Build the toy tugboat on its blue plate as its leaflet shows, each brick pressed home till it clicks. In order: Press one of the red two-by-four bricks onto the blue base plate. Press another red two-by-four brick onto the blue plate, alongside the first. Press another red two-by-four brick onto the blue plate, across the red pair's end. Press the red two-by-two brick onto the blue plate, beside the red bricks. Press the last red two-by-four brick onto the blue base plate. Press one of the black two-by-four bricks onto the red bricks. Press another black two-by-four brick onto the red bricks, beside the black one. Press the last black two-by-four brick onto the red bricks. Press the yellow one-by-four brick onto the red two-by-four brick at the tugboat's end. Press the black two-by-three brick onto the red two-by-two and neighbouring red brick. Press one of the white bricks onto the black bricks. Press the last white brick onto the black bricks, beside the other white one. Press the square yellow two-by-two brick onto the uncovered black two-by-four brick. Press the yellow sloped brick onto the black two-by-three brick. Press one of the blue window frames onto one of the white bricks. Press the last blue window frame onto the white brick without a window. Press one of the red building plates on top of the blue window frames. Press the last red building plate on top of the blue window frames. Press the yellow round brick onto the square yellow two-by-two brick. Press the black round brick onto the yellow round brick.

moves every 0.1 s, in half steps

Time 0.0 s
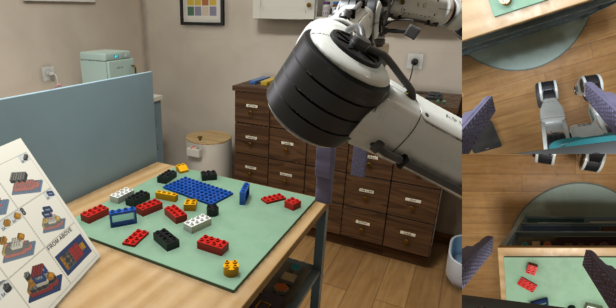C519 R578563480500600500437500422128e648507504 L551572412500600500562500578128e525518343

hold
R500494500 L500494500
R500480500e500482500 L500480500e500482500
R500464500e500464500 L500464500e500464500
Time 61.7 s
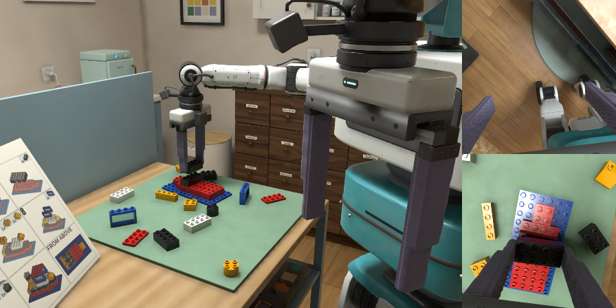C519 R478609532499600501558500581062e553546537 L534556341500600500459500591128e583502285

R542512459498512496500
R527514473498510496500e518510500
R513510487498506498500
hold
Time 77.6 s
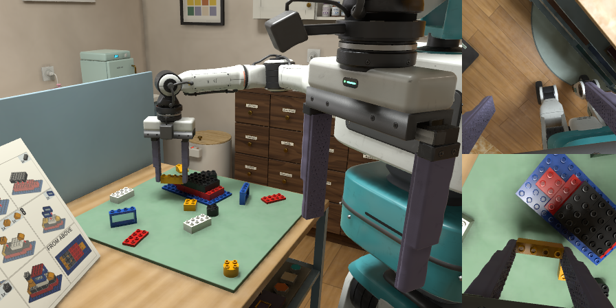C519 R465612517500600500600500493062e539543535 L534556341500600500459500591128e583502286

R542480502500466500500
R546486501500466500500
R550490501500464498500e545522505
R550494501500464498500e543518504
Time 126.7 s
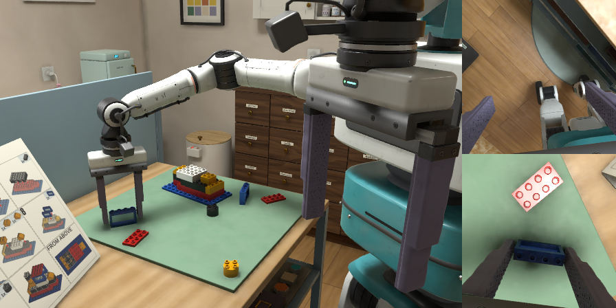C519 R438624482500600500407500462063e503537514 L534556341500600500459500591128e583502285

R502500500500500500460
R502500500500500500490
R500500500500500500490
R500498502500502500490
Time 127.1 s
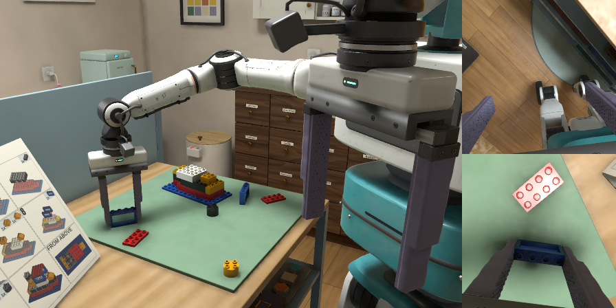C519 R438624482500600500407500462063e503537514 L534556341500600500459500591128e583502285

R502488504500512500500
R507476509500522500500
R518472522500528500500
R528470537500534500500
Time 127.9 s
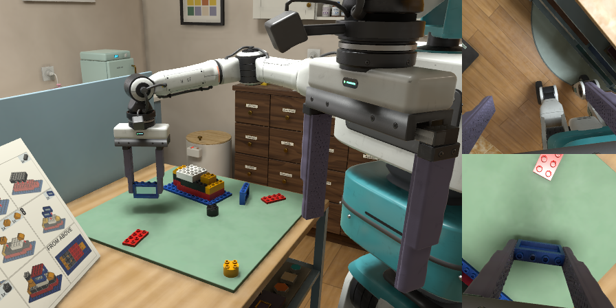C519 R452612500500600499400500507063e519536527 L534556341500600500459500591128e583502285

R561470580500536500500
R560472578500536498500e576516530
R558474576500536498500e571522525
R556480571502536498500
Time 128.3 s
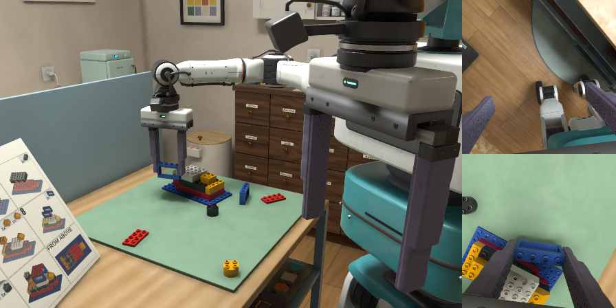C519 R465606517500600499406500534063e536540535 L534556341500600500459500591128e583502285

R549486563502536498500
R540492554502536500500
R528498537500536500500
R518504522500534500500
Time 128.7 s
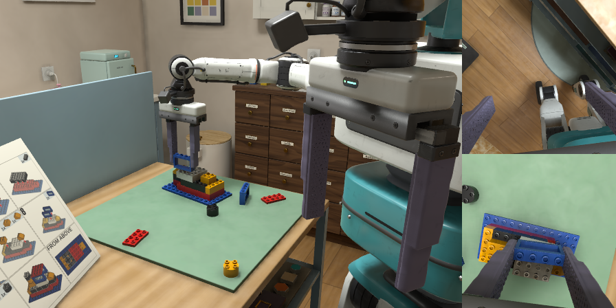C519 R473604527500600500419500558063e547542537 L534556341500600500459500591128e583502285

R507504511500522498500
hold
R500500500
hold
R500500500
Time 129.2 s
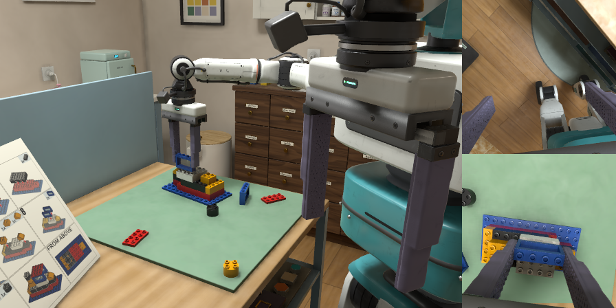C519 R473605528500600500422501563063e547542537 L534556341500600500459500591128e583502285

hold
hold
R498500498
hold
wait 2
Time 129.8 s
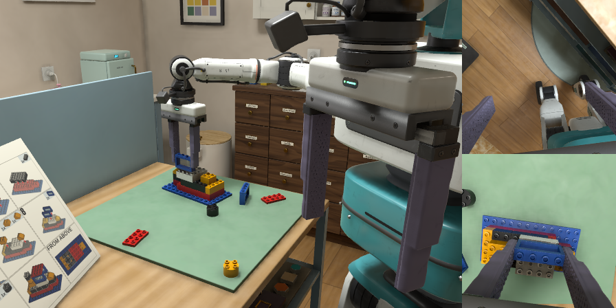C519 R473605528500600500422501563063e547542537 L534556341500600500459500591128e583502285

R502506500
R502512502e502506500
R502514502e502508500
R500512500
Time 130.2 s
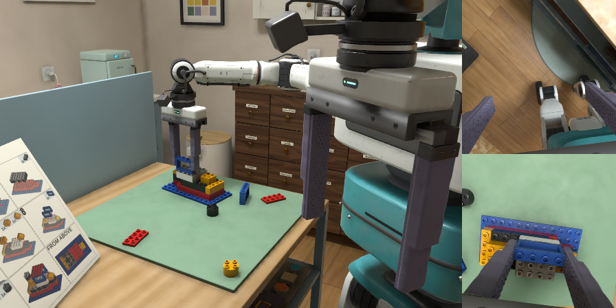C519 R473607528500600500422501563063e547543537 L534556341500600500459500591128e583502285

R500512500
R500516500
R500520500500500500500
R500522500
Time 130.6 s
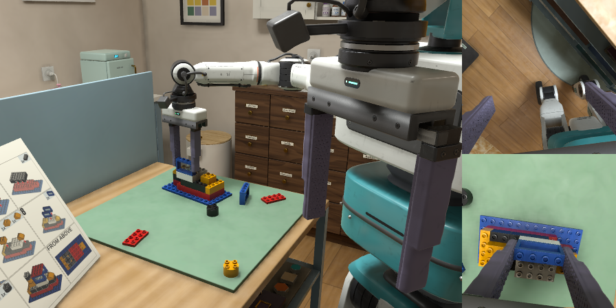C519 R473608528500600500422500563063e548543537 L534556340500600500459500591128e583502286

hold
R500520500
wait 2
R500512500
R500504500500500500511
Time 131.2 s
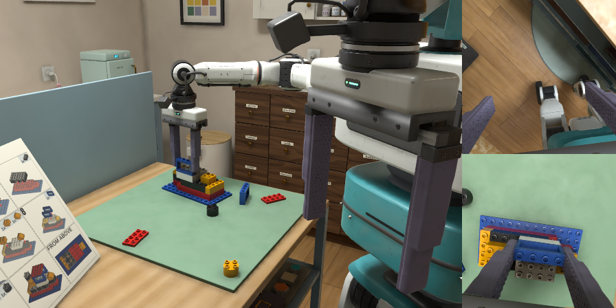C519 R473608528500600500422500563063e548543537 L534557340500600500459500591128e583502285

R500502500
hold
hold
R500496500
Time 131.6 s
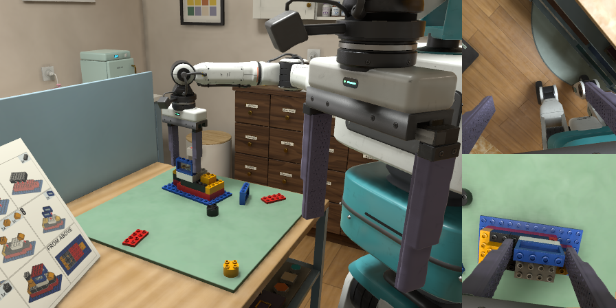C519 R473608528500600500422500563074e548543537 L534556341500600500459500591128e583502286

R500474500
R500452500500502500500
R504452498500512500500
R512466497500526500500
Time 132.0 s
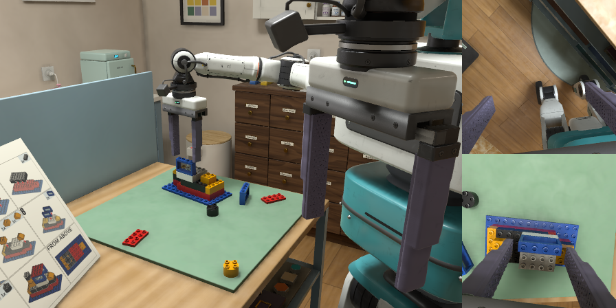C519 R474599528500600500426500568074e548542537 L534556341500600500459500591128e583502286

R523482494500534500500e520510502
R537494490500536500503e526516501
R549504487500538498500
R557510484500538498500e551504503
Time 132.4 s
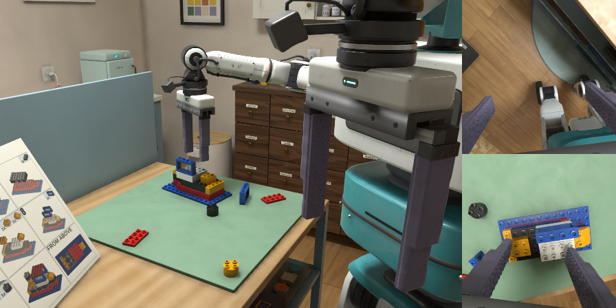C519 R483598525500600500448500586077e554545538 L534556341500600500459500591128e583502285

R564516481500538500500e562496502
R568518481498538500500
R570522479498538500500
R570524479500538500500
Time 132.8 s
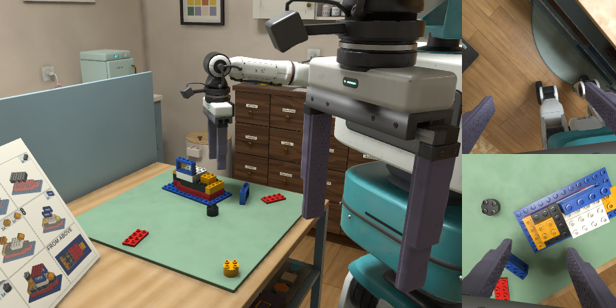C519 R498603521499600500475499597077e569545537 L534556341500600500459500591128e583502285

R568526481500536498500
R564528481498536498500e561516484
R555528484498538500500
R545526487500538500500
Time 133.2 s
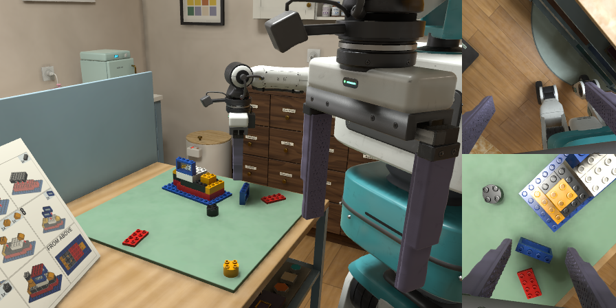C519 R511609517499600500503500600077e583548534 L534556341500600500459500591128e583502286

R533524491500538498500
R521522494498534498500
R510512499498522500500
R504504500500508500500
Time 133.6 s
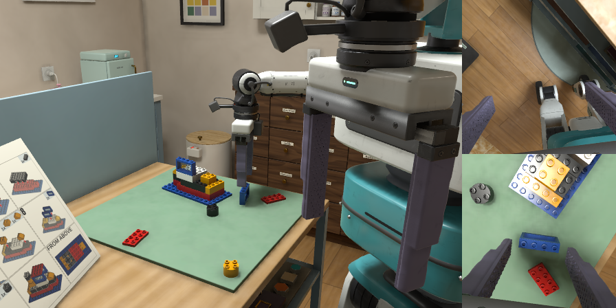C519 R515612516500600500524500597077e588548532 L534556341500600500459500591128e583502286

Re500504500
hold
hold
R500520502
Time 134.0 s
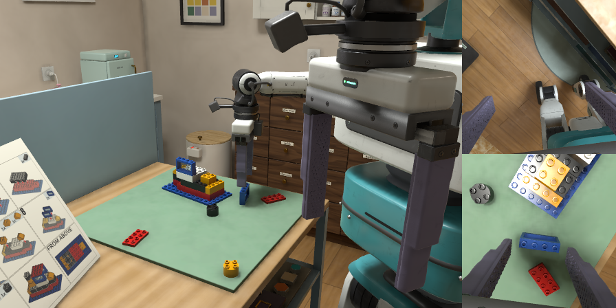C519 R515613516500600500524500597077e588549532 L534556341500600500459500591128e583502286

R500540502
R500550500
R498546500e494484505
R498530500e492482505
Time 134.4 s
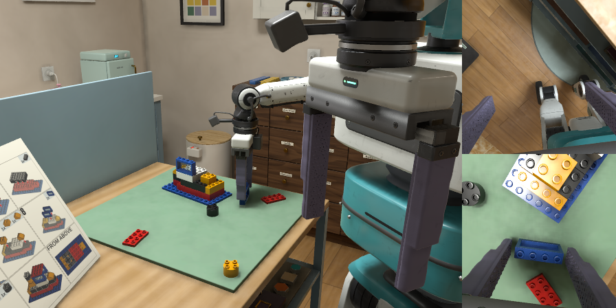C519 R514623516500600500523500597077e588547532 L534556341500600500459500591128e583502286

R500514500
R500506500
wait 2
R500500500500500500460
R500500500500500500460
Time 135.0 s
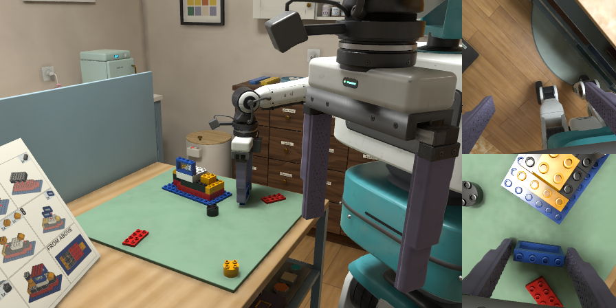C519 R514624516500600500523500597077e587546532 L534556341500600500459500591128e583502285

R500500500500500500460
hold
R500500500500500500460
R500500500500500500490
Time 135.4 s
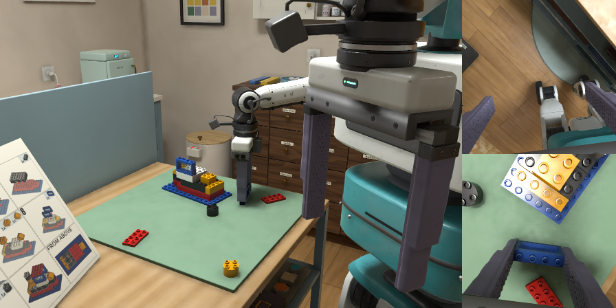C519 R514624516500600500523500597063e587546532 L534556341500600500459500591128e583502285

R500496500500498500490
R498484500500488500490
R492468505500478500500
R483460512500468500500
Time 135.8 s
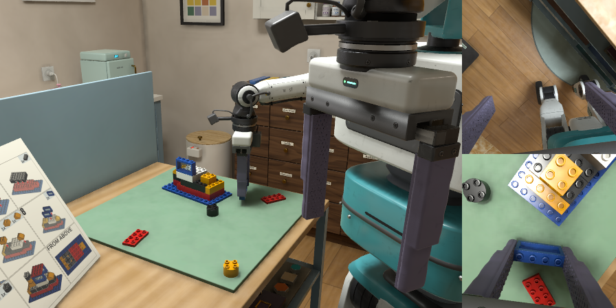C519 R513619517500600500512500599063e587545533 L534556341500600500459500591128e583502285

R474458517500464500500e475494509
R460456522500462500500e461498512
R453454529500462500500
R447454534500462500500
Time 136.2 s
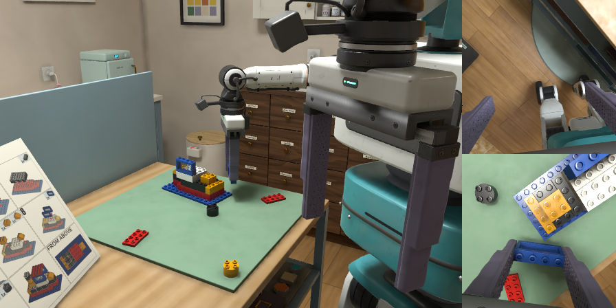C519 R504609523500600499483501599063e580543535 L534556341500600500459500591128e583502286

R443456534502462500500
R441458536502462500500
R441460536500462500500e441498508
R445466536500462500500
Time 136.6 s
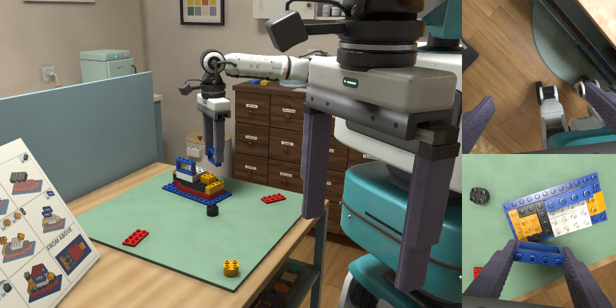C519 R492600530500600499456501590063e567541538 L534556341500600500459500591128e583502285

R447470534502462502500
R453478529502462502500
R460484524502462502500
R472492517502460500500
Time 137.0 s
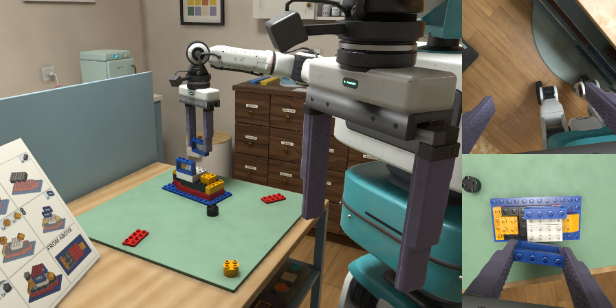C519 R482596536500600500432500573063e557539538 L534556341500600500459500591128e583502285

R483498512500464500500
R492500505500478500500
hold
R500500500
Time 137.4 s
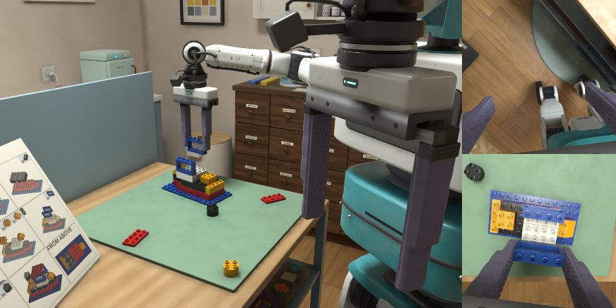C519 R481596537500600500422500563063e555538538 L534556341500600500459500591128e583502285

hold
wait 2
R500524500e504508500
R500546500e504512500
R498550498e502506500
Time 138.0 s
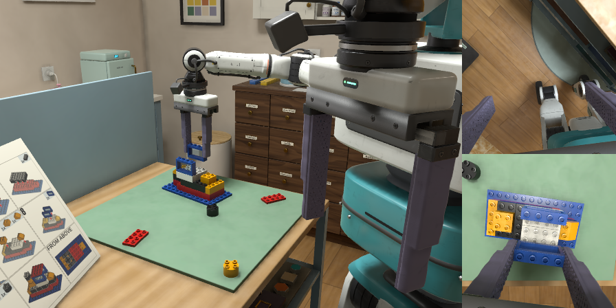C519 R481602537500600500422500563063e555540538 L534556341500600500459500591128e583502285

R498544498
R500530500
R500516500
R500512500
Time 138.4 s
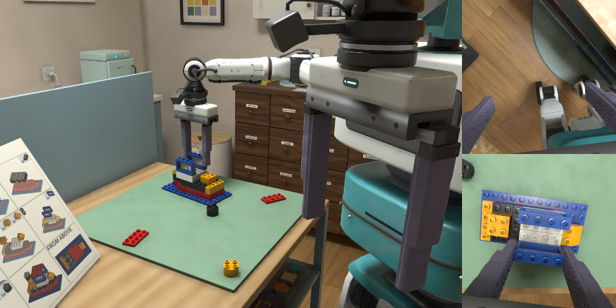C519 R480607537500600500422500563063e555540538 L534556340500600500459500591128e583502285

R500514500
R500518500
R500518500
R500520500
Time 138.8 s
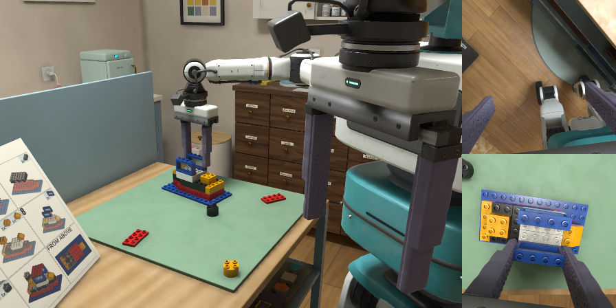C519 R480608537500600500422500563063e555539538 L534556340500600500459500591128e583502285

hold
hold
R500510500
R500504500500500500511
R500502500
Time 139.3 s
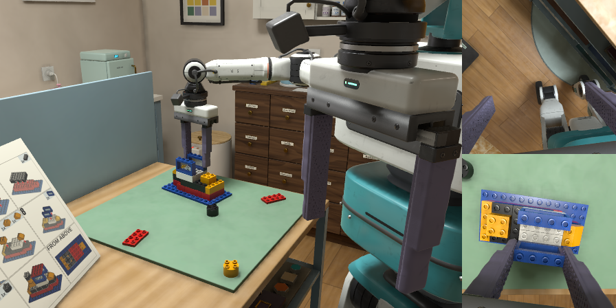C519 R480608537500600500422500563063e556539538 L534557340500600500459500591128e583502285

hold
hold
R500496500
R500476498
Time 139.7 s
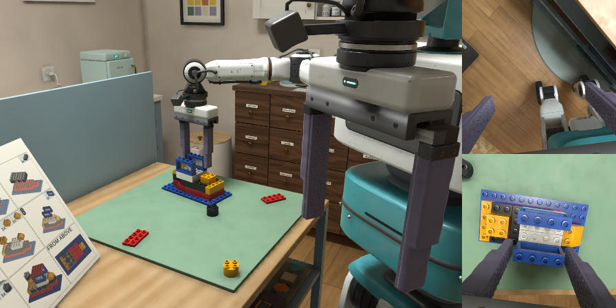C519 R480608537500600500422500563074e556539538 L534556341500600500459500591128e583502286

R500454498500502500500
R497448494500512500500e496500500
R495452486500522500500e490504499
R489466473500528500500
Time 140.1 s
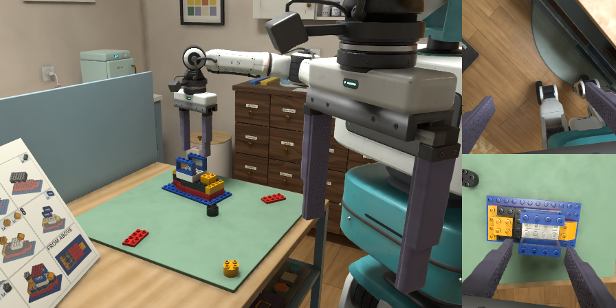C519 R480598536500600500428500569074e555539538 L534556341500600500459500591128e583503286

R479482456500534500503
R474498438500536498500
R468508425500534498500
R463516415500534500500
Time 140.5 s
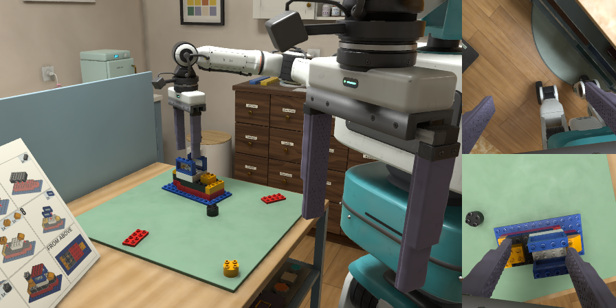C519 R474596523500600500448500585077e547538537 L534556341500600500459500591128e583502286

R461520410500534502500
R462524407498532500500
R463528409498532500500
R463530409500530500500
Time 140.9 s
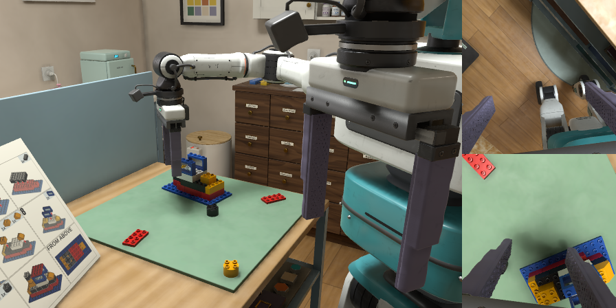C519 R466601503500600500471500596077e534537534 L534556341500600500459500591128e583502286

R463532411500530500500
R461534412498530502500
R463536413498532502500
R463536415500532500500
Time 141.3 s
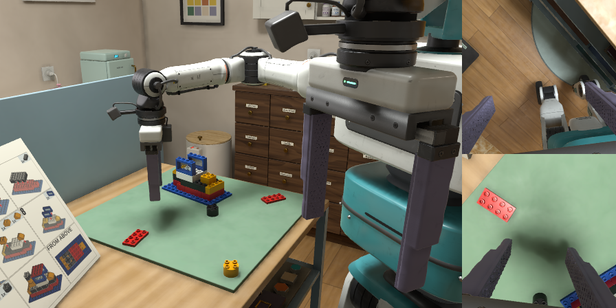C519 R458609484500600500493500600077e519537527 L534556341500600500459500591128e583502286

R463538417500534500500e433500455
R468536427498536502500e444498460
R474532438498536502500
R482526458500536502500
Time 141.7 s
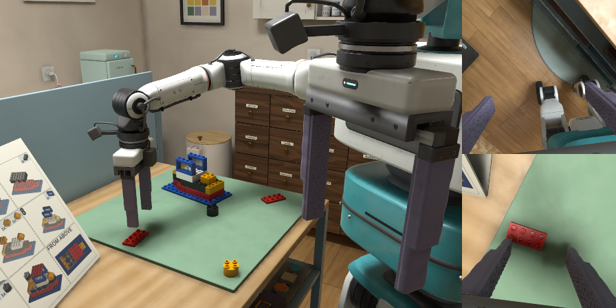C519 R451617468500600500520500598077e506538517 L534557341500600500459500591128e583502285

R487522473500532502500
R495512488500520500500
R500504496
hold
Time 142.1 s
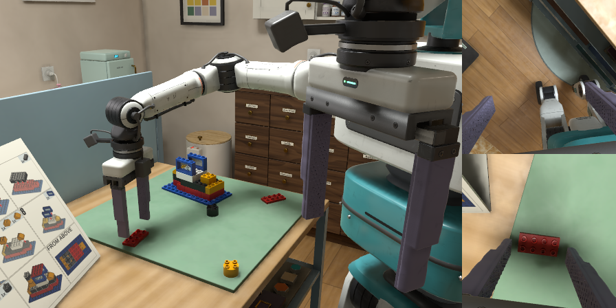C519 R449620464500600500535499594077e503539514 L534556341500600500459500591128e583502286

hold
hold
hold
R500510500
R500524500
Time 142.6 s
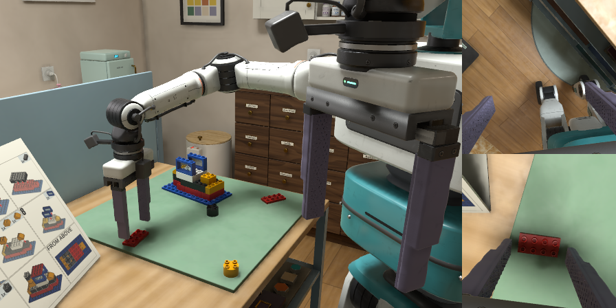C519 R449621464500600500535500594077e503539514 L534556341500600500459500591128e583502285

R500530500
R500528500
R498520500
R500512500
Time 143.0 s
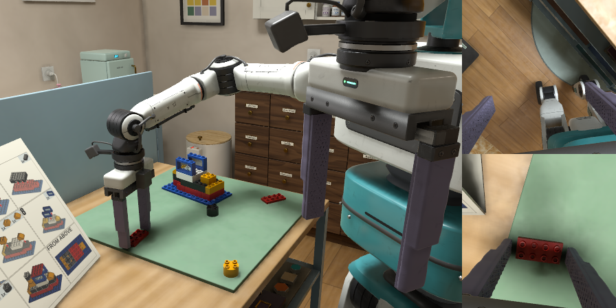C519 R449626464500600500535500594077e503540513 L534556341500600500459500591128e583502285

R500506500
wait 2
R500500500500500500460
R500500500500500500460
R500500500500500500460
hold
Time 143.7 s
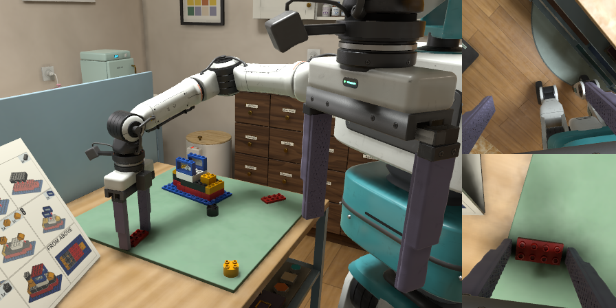C519 R449627464500600500535500594077e502540513 L534556341500600500459500591128e583502285

hold
R500500500498500500460
R500496502500500500490
R501480512500502500490
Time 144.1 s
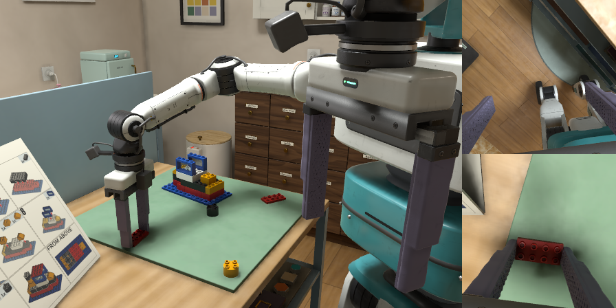C519 R449627464500600500535500594063e503540514 L534556341500600500459500591128e583502285

R502460524500502500490
R505442548500502500500
R507432568500504500500
R510430577
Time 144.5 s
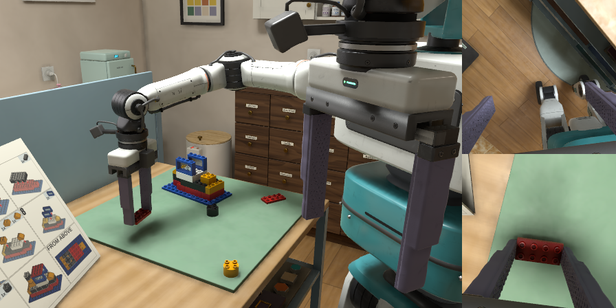C519 R450615474500600500537500593063e509538520 L534556341500600500459500591128e583502285

R510432579500504500500
R508436578
R507444572502502498500
R506460556502504498500
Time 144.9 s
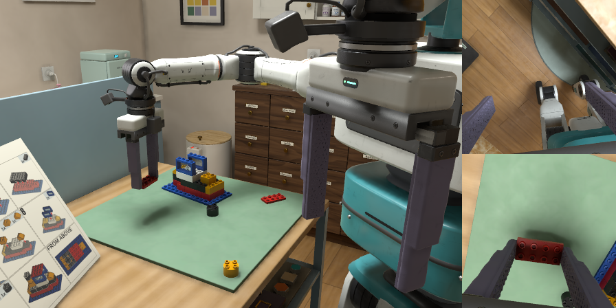C519 R452601490500600499539501592063e518536527 L534556341500600500459500591128e583502285

R504478540
R502490522
R501496508500502500500
hold
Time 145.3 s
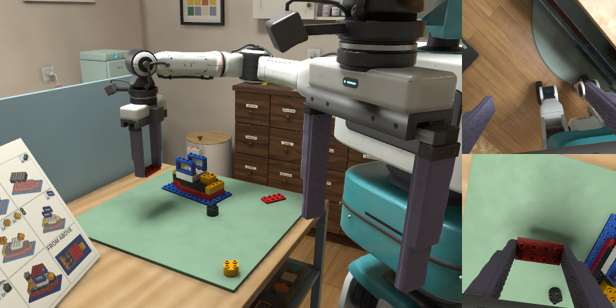C519 R453598496500600500540500591063e521536528 L534556341500600500459500591128e583502285

hold
B500500495
B500500482
R500502502 B500500464
